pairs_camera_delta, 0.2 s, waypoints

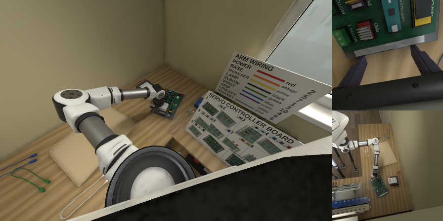R -44 24 787, 0 57 82, 91 34 -24, 84. Base. Head -15 55. Camera 689, 0 -57 -82

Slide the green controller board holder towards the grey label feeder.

position x=+0 y=+3 z=+4 rotation rx=+0.0 ry=-0.1 rz=+0.0 | base forward=+0 left=+0 turn_left=+0.0 | head pan=+0.3 tilt=-0.6
